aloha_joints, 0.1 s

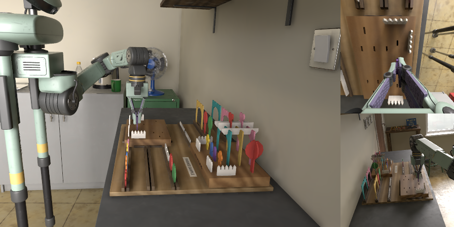R joints -72 105 63 135 60 97 22, 517 -3 85, 0 0 -100, -100 1 0, 3. Torso joints 600. Base. Camera 501 -1075 386, 13 96 -25, 99 -13 3
[-1.262, 1.838, 1.095, 2.364, 1.043, 1.693, 0.383, 0.03, 0.600, 0.000, 0.000, 0.000]

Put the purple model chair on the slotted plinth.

[-1.262, 1.833, 1.106, 2.371, 1.055, 1.687, 0.381, 0.00, 0.600, 0.000, 0.000, 0.000]
